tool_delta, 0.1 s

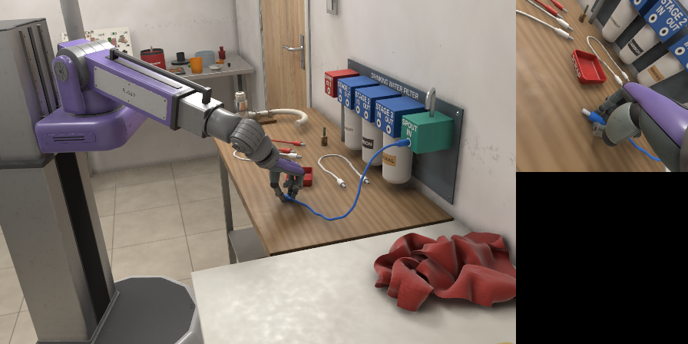R 40 598 1153, 3 100 -4, 84 0 54, 10, tips 16 35 121, 23 61 122, 6 58 123, -8 29 70, -16 30 61. Base. Camera 1415, -3 41 91, 100 6 0

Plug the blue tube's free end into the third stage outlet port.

R500500500500500500490t501516494i499492498m499492496r500499496l500500499 B500500500
